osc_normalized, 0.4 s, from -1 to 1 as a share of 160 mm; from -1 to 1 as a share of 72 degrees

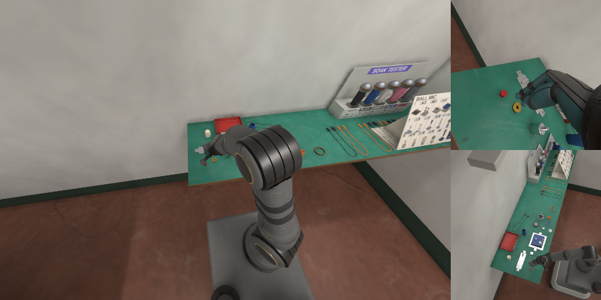R 467 145 865, 0 0 -100, 94 34 0, 0, tips 13 44 100, 22 39 105, 4 34 100. Base. Camera 14 148 1469, 62 -12 -78, -18 -98 0

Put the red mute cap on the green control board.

[0.000, -0.007, 0.001, 0.000, 0.000, 0.000, 0.99, -0.007, -0.003, 0.001, 0.007, 0.000, 0.004, 0.000, 0.000, 0.000, 0.000, 0.056, 0.000]
